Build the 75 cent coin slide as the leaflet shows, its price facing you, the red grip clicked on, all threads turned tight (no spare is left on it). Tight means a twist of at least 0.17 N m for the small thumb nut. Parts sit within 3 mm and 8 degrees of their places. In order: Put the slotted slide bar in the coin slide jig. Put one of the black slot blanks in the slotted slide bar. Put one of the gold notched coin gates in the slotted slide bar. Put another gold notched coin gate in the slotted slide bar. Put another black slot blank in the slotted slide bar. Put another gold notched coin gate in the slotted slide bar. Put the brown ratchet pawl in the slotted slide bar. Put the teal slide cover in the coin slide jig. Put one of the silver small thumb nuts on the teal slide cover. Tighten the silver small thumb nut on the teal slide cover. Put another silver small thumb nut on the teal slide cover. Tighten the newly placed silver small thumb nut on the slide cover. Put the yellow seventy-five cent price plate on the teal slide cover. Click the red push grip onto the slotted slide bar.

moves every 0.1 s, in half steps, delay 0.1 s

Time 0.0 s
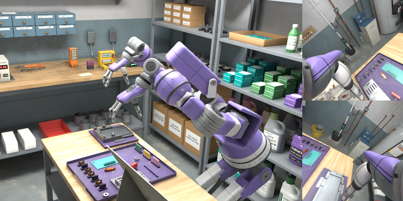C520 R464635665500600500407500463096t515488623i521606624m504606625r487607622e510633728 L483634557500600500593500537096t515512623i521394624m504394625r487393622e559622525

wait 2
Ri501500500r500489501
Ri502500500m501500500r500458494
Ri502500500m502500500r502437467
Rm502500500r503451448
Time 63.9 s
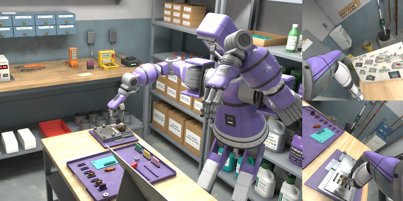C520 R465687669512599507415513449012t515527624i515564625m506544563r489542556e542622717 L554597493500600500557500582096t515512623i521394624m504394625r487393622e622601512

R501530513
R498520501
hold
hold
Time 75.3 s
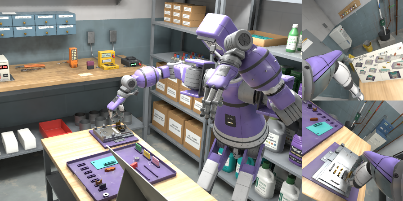C520 R463691674512599507415514450012t517527624i517564625m506545563r490543556e543627717 L554597493500600500557500582096t515512623i521394624m504394625r487393622e622601512

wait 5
R497504502501508502500
R495510503503514501500
R497512502503510501500
R498512501
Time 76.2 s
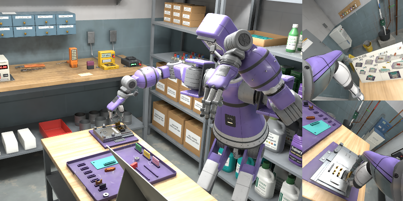C520 R463693675512599507412514455012t517527624i517564625m506545563r490543556e542627717 L554597493500600500557500582096t515512623i521394624m504394625r487393622e622601512

R502508499
hold
R498500501
R495500503
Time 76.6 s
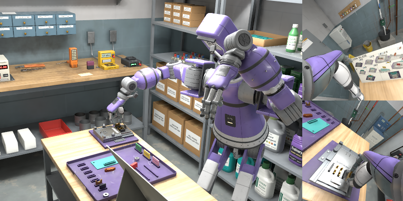C520 R463694675512599507412514455012t517527624i517564625m506545563r490543556e542627717 L554597493500600500557500582096t515512623i521394624m504394625r487393622e622601512

R496500500
R496500497
R499502498497500504500
R503504501494500510500e516500505
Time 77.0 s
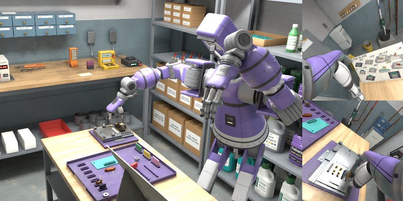C520 R462694675512599507412514455012t517527624i517564625m506545563r490543556e542627716 L554597493500600500557500582096t515512623i521394624m504394625r487393622e622601512

R505506502492500511500e521496504
R505506502492500511500e522492506
hold
hold
